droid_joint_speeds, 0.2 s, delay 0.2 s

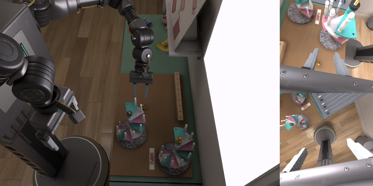R joints 154 14 -125 127 -39 41 -158, 368 -117 575, 0 0 -100, 0 -100 0, 110. L joints 66 60 -96 104 -41 3 50, 461 283 200, 11 -54 -84, -98 -21 1, 42. Torso joints 924. Base. Camera 651 -323 1140, -17 54 -82, 96 29 -1

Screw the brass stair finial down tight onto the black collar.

[0.00, 0.00, 0.00, 0.00, 0.00, 0.00, 0.00, 0.00, -0.11, -0.56, -0.14, -0.60, -0.54, -0.54, 0.80, 0.62, 0.000, 0.000, 0.000, 0.00]
